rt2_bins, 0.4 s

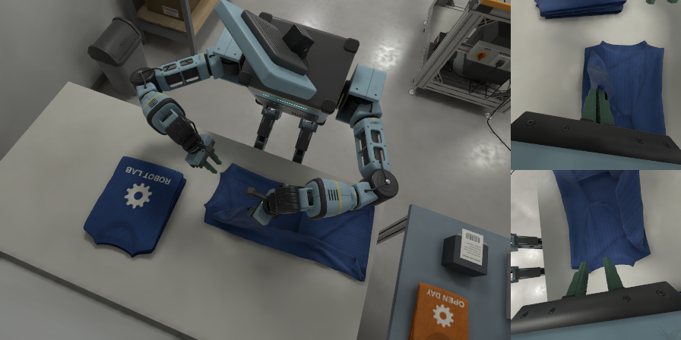R 456 -155 167, 0 52 -85, 100 1 0, 28. L 568 31 168, 8 -47 -88, -97 16 -18, 3. Base. Camera 859 118 1159, -41 -12 -91, -36 93 4

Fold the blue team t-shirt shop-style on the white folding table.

0 128 128 128 128 128 128 190 94 124 112 140 132 107 242 128 128 128
